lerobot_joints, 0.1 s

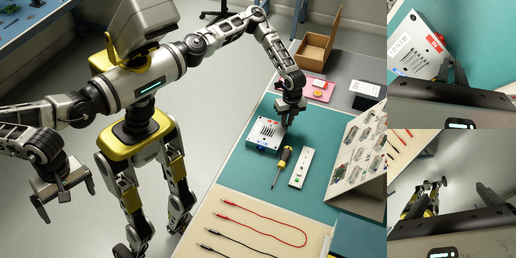R joints 10 110 13 112 118 -103 26, 310 -394 1199, 0 0 -100, 0 -100 0, 110. L joints 64 94 -87 107 85 -68 167, 313 471 907, 0 0 -100, 46 89 0, 15. Torso joints 472. Base. Camera 936 -515 2005, -54 45 -71, 65 76 -2
{"right_j1.pos": 9.7, "right_j2.pos": 110.4, "right_j3.pos": 13.1, "right_j4.pos": 112.0, "right_j5.pos": 118.0, "right_j6.pos": -102.6, "right_j7.pos": 25.7, "right_grip.pos": 100, "left_j1.pos": 64.4, "left_j2.pos": 93.6, "left_j3.pos": -87.3, "left_j4.pos": 107.4, "left_j5.pos": 84.5, "left_j6.pos": -67.8, "left_j7.pos": 167.5, "left_grip.pos": 13, "t1.pos": 472.3, "forward.pos": 0.0, "left.pos": 0.0, "turn_left.pos": 0.0}

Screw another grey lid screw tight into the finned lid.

{"right_j1.pos": 9.7, "right_j2.pos": 110.4, "right_j3.pos": 13.1, "right_j4.pos": 112.0, "right_j5.pos": 118.0, "right_j6.pos": -102.6, "right_j7.pos": 25.7, "right_grip.pos": 100, "left_j1.pos": 64.2, "left_j2.pos": 93.6, "left_j3.pos": -87.2, "left_j4.pos": 107.4, "left_j5.pos": 84.5, "left_j6.pos": -67.8, "left_j7.pos": 164.5, "left_grip.pos": 0, "t1.pos": 472.3, "forward.pos": 0.0, "left.pos": 0.0, "turn_left.pos": 0.0}
